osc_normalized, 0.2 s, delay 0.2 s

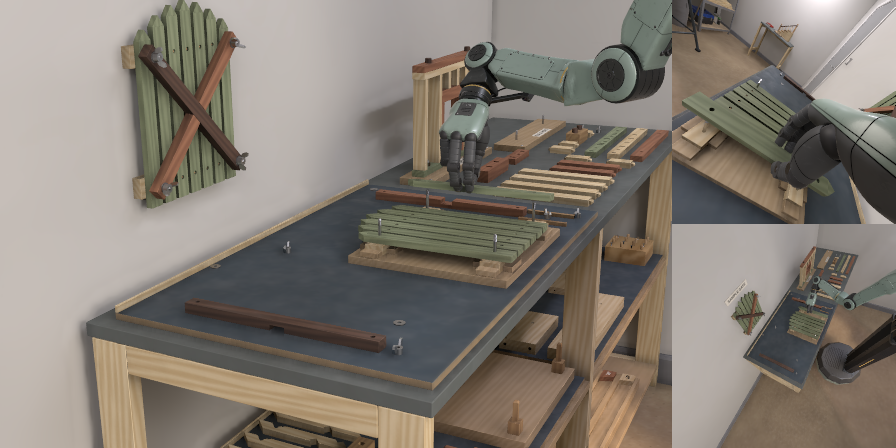R 526 -78 114, -1 12 -99, 4 99 12, 24, tips 19 33 148, 31 76 150, 8 76 150, -13 51 67. Base. Camera -33 1626 580, 43 -86 -29, -90 -44 -2

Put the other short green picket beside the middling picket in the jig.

[0.000, 0.000, -0.018, 0.000, 0.000, 0.000, 0.85, 0.000, 0.000, 0.000, 0.000, 0.000, 0.000, 0.000, 0.000, 0.000, 0.000, 0.000, 0.000, 0.000, 0.000, 0.000]
